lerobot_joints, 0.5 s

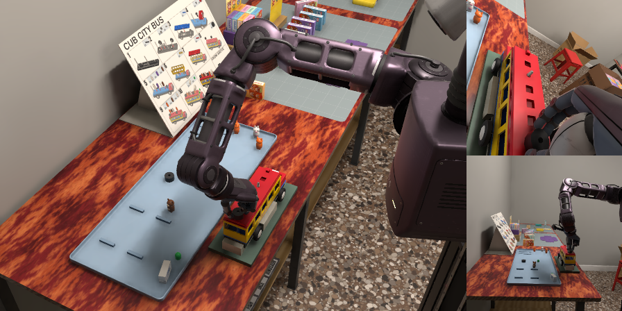R joints 99 17 -135 93 119 -81 -156, 398 -127 121, 0 0 -100, -81 -58 0, 22, tips 13 21 105, 20 56 105, 6 56 106, -8 34 55, -18 32 50. Torso joints 709. Base. Camera 332 675 987, 7 -75 -66, -100 -10 0
{"j1.pos": 99.5, "j2.pos": 17.1, "j3.pos": -134.7, "j4.pos": 93.0, "j5.pos": 118.8, "j6.pos": -81.2, "j7.pos": -155.7, "grip.pos": 28, "thumb_x.pos": 12.7, "thumb_y.pos": 21.1, "thumb_z.pos": 104.7, "index_x.pos": 20.0, "index_y.pos": 56.3, "index_z.pos": 105.0, "middle_x.pos": 5.9, "middle_y.pos": 55.8, "middle_z.pos": 105.6, "ring_x.pos": -8.1, "ring_y.pos": 33.6, "ring_z.pos": 55.1, "little_x.pos": -17.9, "little_y.pos": 32.5, "little_z.pos": 49.7, "t1.pos": 709.3, "forward.pos": 0.0, "left.pos": 0.0, "turn_left.pos": 0.0}

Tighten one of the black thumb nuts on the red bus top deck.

{"j1.pos": 99.4, "j2.pos": 17.1, "j3.pos": -134.7, "j4.pos": 92.9, "j5.pos": 118.8, "j6.pos": -81.2, "j7.pos": -155.6, "grip.pos": 7, "thumb_x.pos": 12.6, "thumb_y.pos": 27.0, "thumb_z.pos": 103.6, "index_x.pos": 19.3, "index_y.pos": 51.8, "index_z.pos": 104.2, "middle_x.pos": 4.9, "middle_y.pos": 52.4, "middle_z.pos": 104.2, "ring_x.pos": -8.1, "ring_y.pos": 33.6, "ring_z.pos": 53.1, "little_x.pos": -17.9, "little_y.pos": 32.5, "little_z.pos": 47.7, "t1.pos": 709.2, "forward.pos": -0.1, "left.pos": 0.1, "turn_left.pos": 0.0}
